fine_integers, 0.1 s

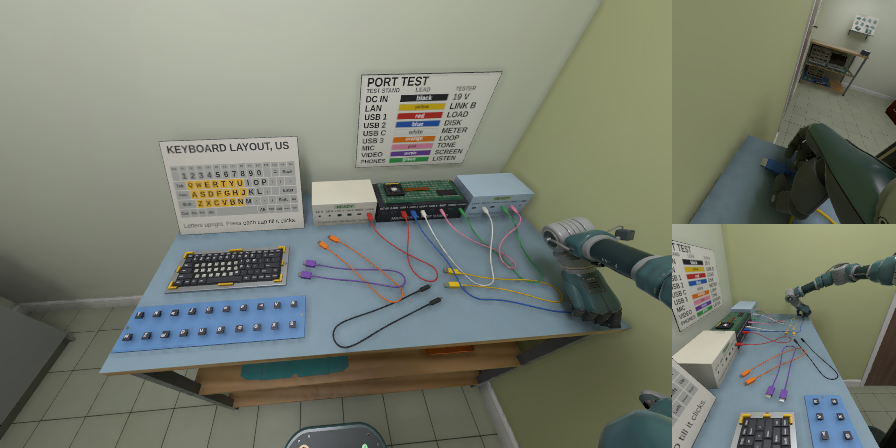R 333 -667 10, -6 -40 -91, -100 5 4, 14, tips 17 26 107, 17 68 108, 6 43 74, -10 40 66, -21 39 60. Base. Head -4 45. Camera 134 -12 572, 70 -5 -71, -7 -100 0
33308,-66669,1050,19333,-20122,3641,1424,1726,2616,10662,1710,6761,10799,590,4320,7411,-964,4038,6628,-2111,3921,5955,0,0,0,-705,7861

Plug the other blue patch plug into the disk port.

33179,-66822,-336,19287,-20188,3609,1449,1654,2581,10666,1682,6757,10788,572,4350,7368,-969,4089,6574,-2085,3924,5957,1,9,0,-703,7861
